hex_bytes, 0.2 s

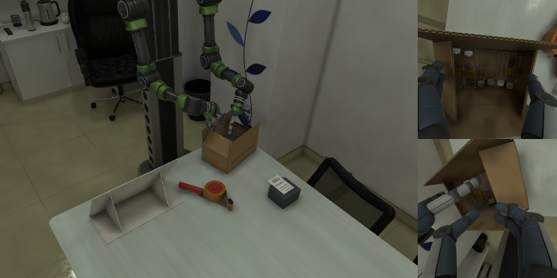R 77 1127 1541, 36 91 22, -77 42 -48, 26, tips 0 -23 146, 12 23 146, -12 19 147. L 191 1178 1581, 9 97 -23, -66 -11 -74, 126, tips 0 79 143, 12 -81 142, -12 -82 143. Base. Camera 2131, 1 62 78, 100 -2 0

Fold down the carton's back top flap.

7888437BE84486F90ADB68008268008007E38008007DB80089C89F80B9148E582D0008008B578380075A78E80076C79C800800800
